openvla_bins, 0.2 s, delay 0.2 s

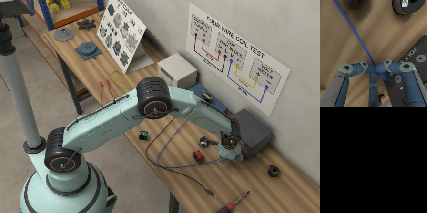R 293 225 1290, 15 54 83, 75 -60 26, 0, tips 0 -3 134, 10 6 133, -8 4 132. Base. Camera 1173, 0 -64 -77

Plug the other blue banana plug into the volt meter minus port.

129 128 128 123 116 119 1 128 129 127 127 127 127 130 127 127 128 128 128
